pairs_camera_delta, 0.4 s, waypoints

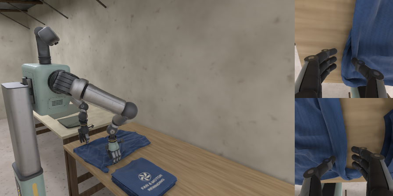R -251 448 1339, -2 97 25, 72 19 -67, 40, tips 0 -30 145, 23 28 147, 0 28 147, -23 28 146. L -542 380 1601, 1 97 23, 72 15 -68, 37, tips 0 29 145, 23 -26 147, 0 -26 147, -23 -26 147. Base. Camera 804, 1 -97 -24

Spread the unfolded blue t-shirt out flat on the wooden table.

R: position x=-1 y=+19 z=+5 rotation rx=+0.1 ry=+0.0 rz=-0.4 thumb thumb_x=+0 thumb_y=+0 thumb_z=+0 index index_x=+0 index_y=+0 index_z=+0 middle middle_x=+0 middle_y=+0 middle_z=+0 ring ring_x=+0 ring_y=+0 ring_z=+0 | L: position x=-4 y=+20 z=+3 grip=-1 thumb thumb_x=+0 thumb_y=+0 thumb_z=+0 index index_x=+0 index_y=+0 index_z=+0 middle middle_x=+0 middle_y=+0 middle_z=+0 ring ring_x=+0 ring_y=+0 ring_z=+0 | base forward=+0 left=+0 turn_left=+0.0
